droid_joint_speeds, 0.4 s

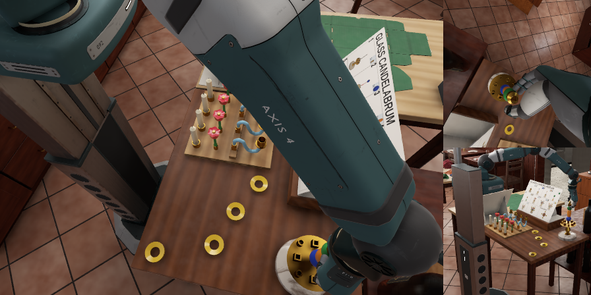R joints 27 69 61 50 80, 639 -259 293, 17 58 -80, -23 -76 -60, 40, tips 15 19 124, 21 75 125, 4 74 125. Torso joints 936. Base. Camera 476 -380 799, -15 50 -86, 98 21 -5

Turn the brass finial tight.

[-0.04, 0.32, -0.65, 0.33, -2.02, 0.58, 0.000, 0.000, 0.000, 0.000, 0.000, 0.000, 0.000, 0.000, 0.000, 0.000, 0.000, 0.000, 0.000]
